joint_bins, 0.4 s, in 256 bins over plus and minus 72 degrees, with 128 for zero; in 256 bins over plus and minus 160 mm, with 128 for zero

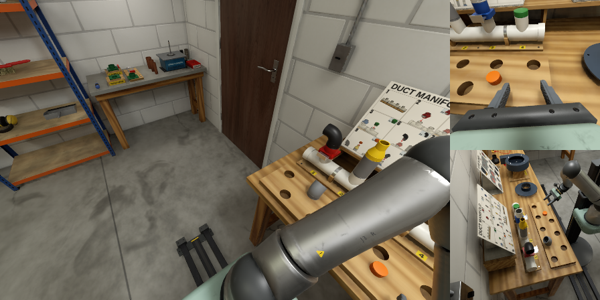R joints 97 44 -64 142 106 88 26, -211 -324 49, 12 -81 -57, -99 -14 0, 65. Torso joints 455. Base. Camera 3 106 646, 62 -39 -68, -54 -84 0

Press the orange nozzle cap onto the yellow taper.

121 126 131 126 115 131 119 150 128 128 128 128
